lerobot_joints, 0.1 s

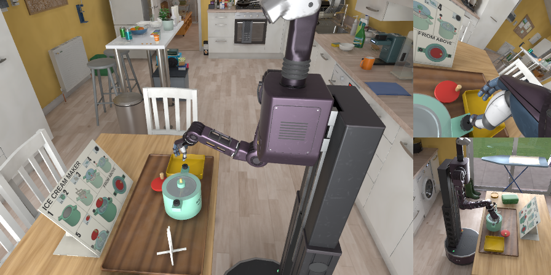R joints 2 5 6 111 -14 -80 37, 449 -257 201, 5 6 -100, 75 -66 0, 36, tips 12 15 104, 20 64 105, 5 64 105, -8 34 55, -18 33 50. Torso joints 849. Base. Camera 164 677 956, 14 -82 -56, -99 -16 -2
{"j1.pos": 1.6, "j2.pos": 4.6, "j3.pos": 5.8, "j4.pos": 110.6, "j5.pos": -14.1, "j6.pos": -79.9, "j7.pos": 36.5, "grip.pos": 45, "thumb_x.pos": 12.1, "thumb_y.pos": 15.0, "thumb_z.pos": 104.1, "index_x.pos": 19.5, "index_y.pos": 63.7, "index_z.pos": 105.3, "middle_x.pos": 4.7, "middle_y.pos": 63.9, "middle_z.pos": 105.1, "ring_x.pos": -7.9, "ring_y.pos": 33.5, "ring_z.pos": 55.1, "little_x.pos": -17.7, "little_y.pos": 32.7, "little_z.pos": 50.0, "t1.pos": 849.5, "forward.pos": 0.0, "left.pos": 0.0, "turn_left.pos": 0.0}

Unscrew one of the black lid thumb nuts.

{"j1.pos": 0.7, "j2.pos": -1.1, "j3.pos": 8.5, "j4.pos": 111.6, "j5.pos": -20.4, "j6.pos": -80.5, "j7.pos": 32.0, "grip.pos": 46, "thumb_x.pos": 12.1, "thumb_y.pos": 14.8, "thumb_z.pos": 104.1, "index_x.pos": 20.4, "index_y.pos": 63.5, "index_z.pos": 105.7, "middle_x.pos": 4.7, "middle_y.pos": 63.5, "middle_z.pos": 105.5, "ring_x.pos": -7.8, "ring_y.pos": 33.6, "ring_z.pos": 54.5, "little_x.pos": -17.6, "little_y.pos": 32.7, "little_z.pos": 50.1, "t1.pos": 849.2, "forward.pos": 0.0, "left.pos": 0.0, "turn_left.pos": 0.0}
